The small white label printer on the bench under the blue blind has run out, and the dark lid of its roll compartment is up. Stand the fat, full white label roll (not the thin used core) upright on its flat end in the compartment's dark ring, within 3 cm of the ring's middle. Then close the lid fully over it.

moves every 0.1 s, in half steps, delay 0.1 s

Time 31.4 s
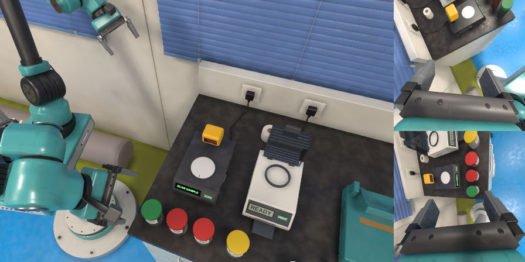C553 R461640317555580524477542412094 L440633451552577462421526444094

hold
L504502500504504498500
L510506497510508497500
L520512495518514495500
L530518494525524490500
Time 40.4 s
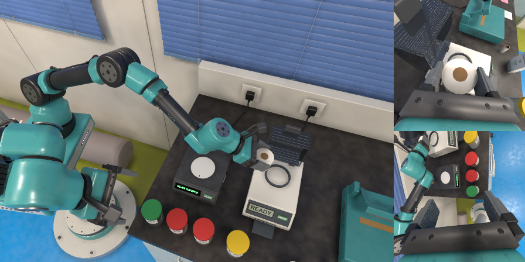C553 R461640317555580524477542412094 L558685368585551486484500401062

L524508492500500498500
L541518483498502494500
L558526476497502492500
L561532478499502492500
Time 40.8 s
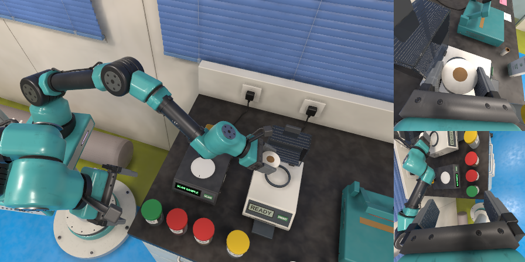C553 R461640317555580524477542412094 L564687366586549485483500401062

L549538481499502492500
L530536492500502494500
L512534499
L504524504
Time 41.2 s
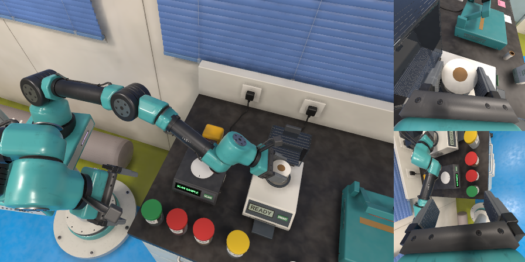C553 R461640317555580524477542412094 L573695363587546483481500402062

L500520502500500500511
L500514498
L500504500
hold
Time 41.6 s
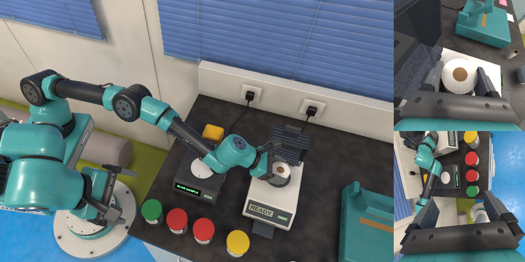C553 R461640317555580524477542412094 L573699363588545484482500402062

hold
hold
hold
hold
L488490503
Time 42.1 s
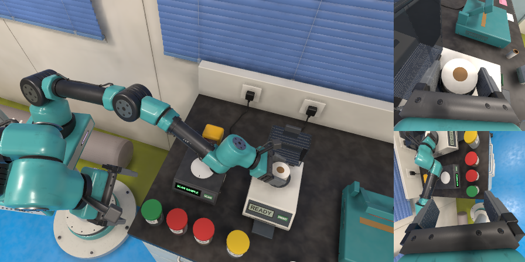C553 R461640317555580524477542412094 L573699363588545484481500402073

L472480506
L453464511
L435458515500500502504
L426448527496498502500
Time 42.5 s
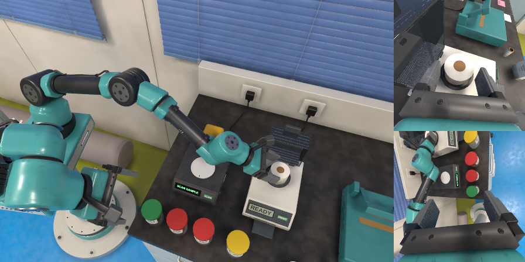C553 R461640317555580524477542412094 L565693365588545484482500402074

L422448537494498502507
L425448551492496505500
L432450561488494507508
L453450567484490507500
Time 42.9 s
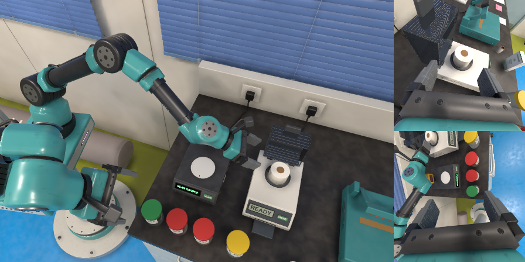C553 R461640317555580524477542412094 L549682374587546484484495401089

L477446572483488509500
L530458554483490509500
L576472531484490507500
L593490512486492507500
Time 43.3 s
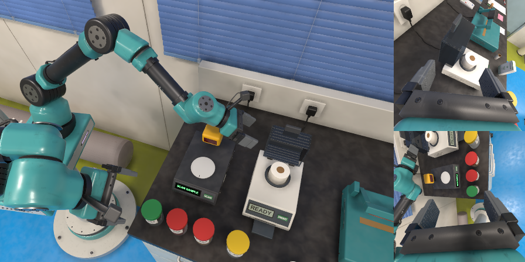C553 R461640317555580524477542412094 L550672386586549484492482402092

L589494506490492505500
L574506499494494502500
L560516492496498500500
L545520489
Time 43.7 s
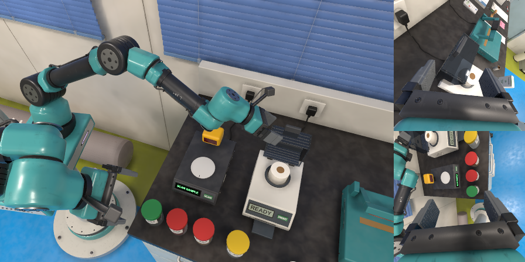C553 R461640317555580524477542412094 L567672387585551484497475403092

L533520490
L520512493
hold
hold
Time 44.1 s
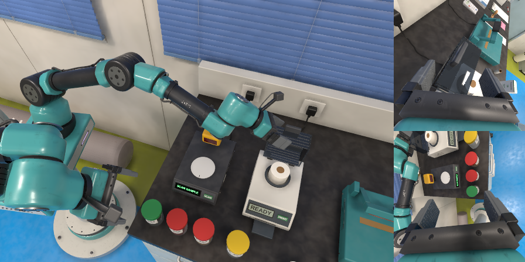C553 R461640317555580524477542412094 L573675386585550484497474403092

L500502500
hold
L500500500
L497496488
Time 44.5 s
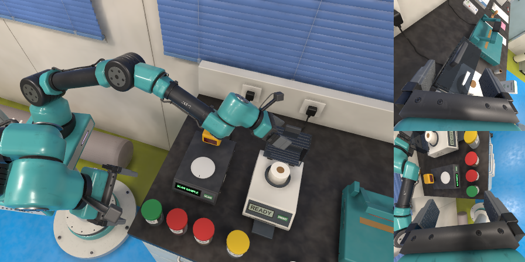C553 R461640317555580524477542412094 L573675386585550484497475403092

L492490472500504500500
L483484453500508502500
L474482438500512504500
L467486422502514504500
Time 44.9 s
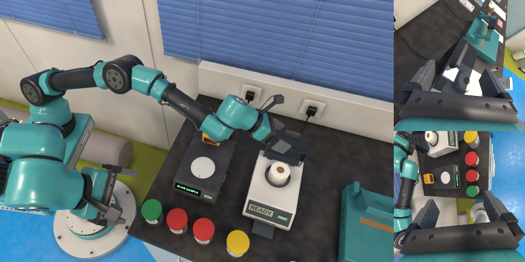C553 R461640317555580524477542412094 L570673379584551481494475403093

L466494420500514504500
L466508418500516506500
L469520422502516506500
L469534424502516504500
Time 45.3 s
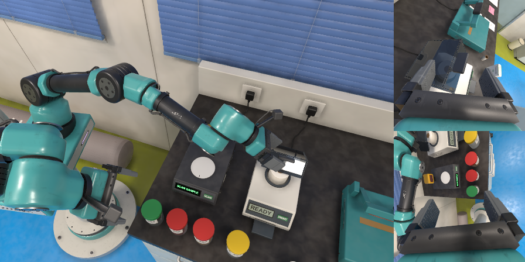C553 R461640317555580524477542412094 L564672364580554473485475404092

L471542434500514504500
L478542449500510504500
L484536465500508502500
L491528483
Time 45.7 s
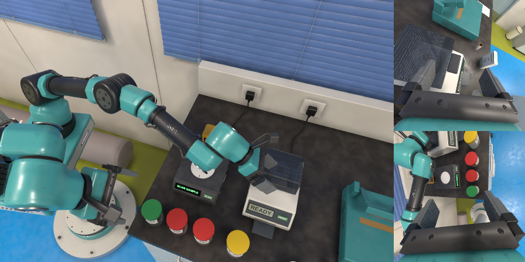C553 R461640317555580524477542412094 L558681348575557466475476406092

L495522490500504502500
L495522492
L496528494
L498528496
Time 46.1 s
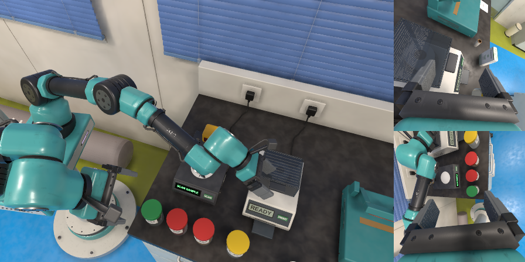C553 R461640317555580524477542412094 L556683346574557464473477407092

L500526498498500504500
hold
hold
L500524500
L500528502
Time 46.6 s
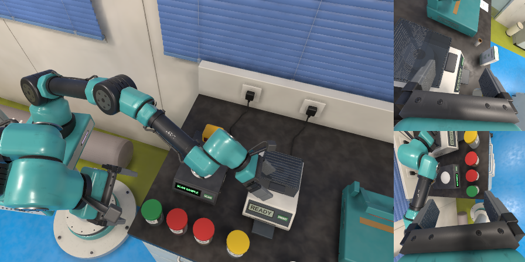C553 R461640317555580524477542412094 L556684345575557465472478406092

L500530502
hold
L500530500
hold
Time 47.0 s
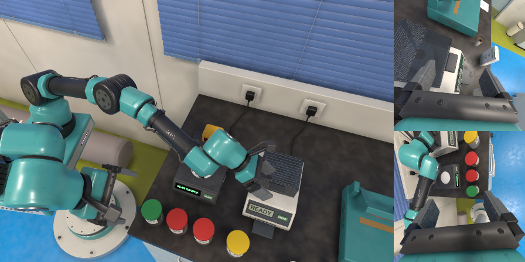C553 R461640317555580524477542412094 L556684346575556465472479406092

hold
L500514500
L498496502
L491468517496502504500
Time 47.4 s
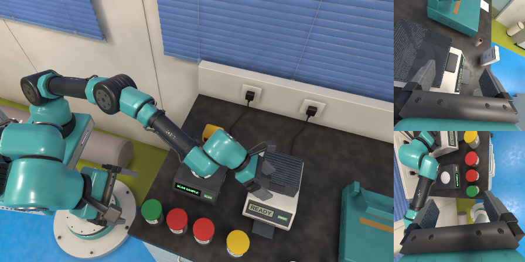C553 R461640317555580524477542412094 L556684346575557465472479406092

L483440537500502500500
L470432560504504498500
L459446573506506498500
L457452575506506498500
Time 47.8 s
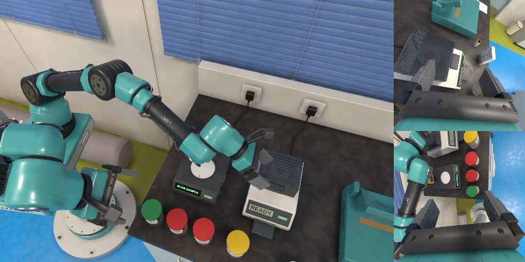C553 R461640317555580524477542412094 L552675353574557464471480407092

L459458567506506498500
L469468550506506498500
L482480531
L491492515
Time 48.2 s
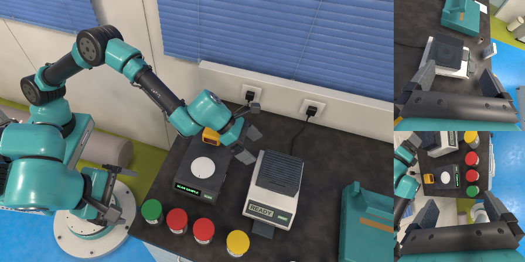C553 R461640317555580524477542412094 L544665367574557464466485407092

hold
hold
hold
hold
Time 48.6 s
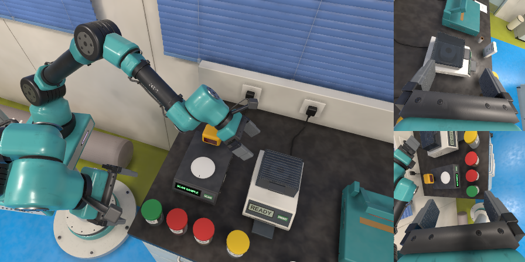C553 R461640317555580524477542412094 L543664369573557464466485407092

hold
hold
hold
hold
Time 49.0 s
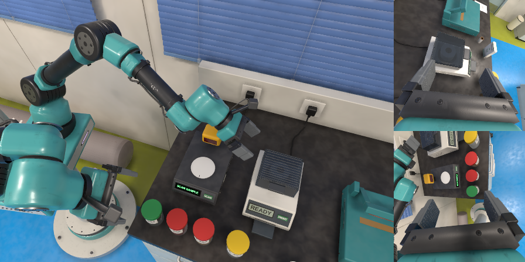C553 R461640317555580524477542412094 L543664369573557464466485407092

hold
hold
hold
hold
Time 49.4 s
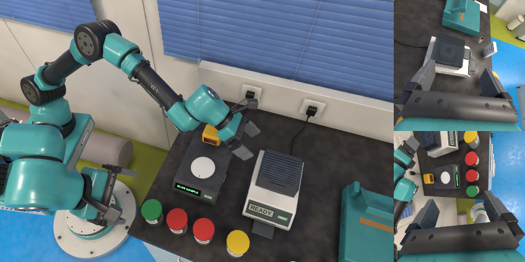C553 R461640317555580524477542412094 L543664369573557464466485407092

done
